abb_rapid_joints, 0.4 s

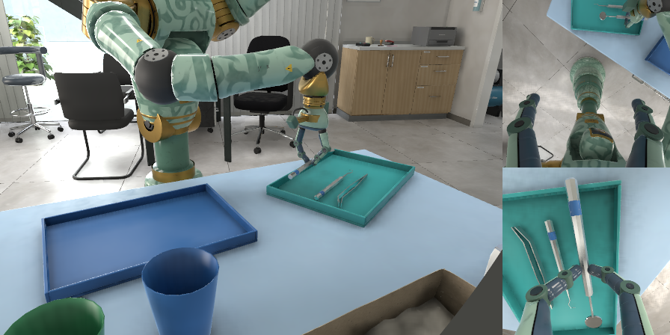R joints 71 22 -65 74 66 -99 -131, 474 -83 954, 0 0 -100, -100 6 0, 4, tips 0 -9 95, 0 6 95. L joints 128 26 -87 94 -56 105 -16, 336 39 1241, 0 0 -100, 0 -100 0, 83, tips 0 50 96, 0 -49 97. Torso joints 424. Camera 755 -636 1185, -56 74 -37, 80 60 1
T_ROB_R: MoveAbsJ [71.0,21.7,-65.4,74.2,65.6,-98.7,-130.6], vmax, fine, tool0;
T_ROB_R: g_MoveTo 4.4;
T_ROB_R: Set_thumb [0.0,-9.2,95.0];
T_ROB_R: Set_index [0.0,6.1,95.1];
T_ROB_L: MoveAbsJ [128.2,25.7,-87.1,94.4,-56.5,104.5,-16.1], vmax, fine, tool0;
T_ROB_L: g_MoveTo 83.2;
T_ROB_L: Set_thumb [0.0,49.7,96.4];
T_ROB_L: Set_index [0.0,-49.3,96.7];
Set_torso [424.3];

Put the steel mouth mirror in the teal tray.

T_ROB_R: MoveAbsJ [72.0,16.0,-66.6,69.0,64.3,-97.5,-132.0], vmax, fine, tool0;
T_ROB_R: g_MoveTo 0.0;
T_ROB_R: Set_thumb [0.0,-3.3,92.4];
T_ROB_R: Set_index [0.0,-2.1,91.5];
